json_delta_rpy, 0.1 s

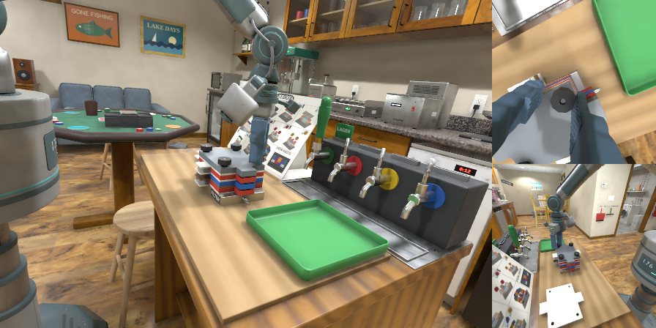R 588 -339 121, 0 0 -100, -71 -70 0, 41. Camera 228 -828 295, 53 79 -30, 84 -53 10

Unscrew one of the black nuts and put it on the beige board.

{"arm": {"position": {"x": -2.2, "y": -0.4, "z": -0.1}, "rotation": {"roll": 0.0, "pitch": 0.0, "yaw": -4.0}}}
